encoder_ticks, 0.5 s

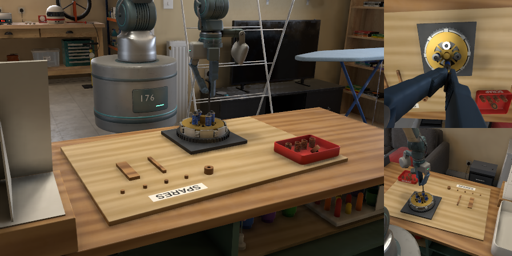R joints -5 30 117 -2 32 25, 515 37 169, 3 -1 -100, 32 95 0, 4. Torso joints 249. Base. Camera 1462 -563 431, -82 47 -32, 49 87 1
1993,2384,3377,2028,2409,2330,4,249,0,0,2048

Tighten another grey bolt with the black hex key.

2014,2384,3377,2072,2410,1543,0,249,0,0,2048
